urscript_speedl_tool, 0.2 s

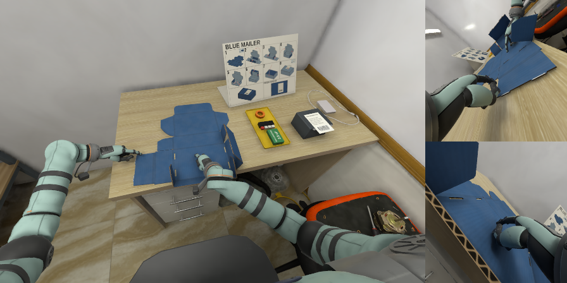R -28 627 341, -9 97 23, -34 -25 91, 0, tips 27 66 79, 25 95 101, 4 34 53. L -330 603 358, 21 97 13, -80 25 -54, 0, tips 28 -65 79, 25 -93 102, 5 -33 54. Base. Head -12 47. Camera 620, 2 80 60, 100 -2 0

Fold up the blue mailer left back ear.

speedl(in_tool([0.000, 0.000, 0.000, 0.00, 0.00, 0.00]), a=5) # right
rq_move(255) # right
set_thumb([0.000, 0.000, 0.000]) # right
set_index([0.000, 0.000, 0.000]) # right
set_middle([0.000, 0.000, 0.000]) # right
speedl(in_tool([-0.011, 0.001, 0.040, 0.00, 0.03, 0.00]), a=5) # left
rq_move(255) # left
set_thumb([0.000, 0.000, 0.000]) # left
set_index([0.000, 0.000, 0.000]) # left
set_middle([0.000, 0.000, 0.000]) # left
set_base([0.000, 0.000, 0.00])
set_head([0.00, 0.00])
